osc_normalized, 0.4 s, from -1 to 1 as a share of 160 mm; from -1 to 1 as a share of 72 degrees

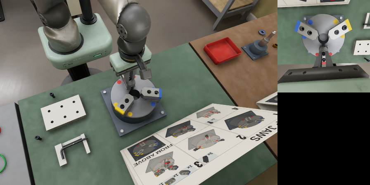R 434 146 134, 0 0 -100, 5 -100 0, 10. Base. Camera 692 3 618, -36 27 -89, 45 89 9

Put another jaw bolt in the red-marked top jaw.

[0.000, 0.000, 0.000, 0.000, 0.000, 0.000, 0.59, 0.000, 0.000, 0.000]
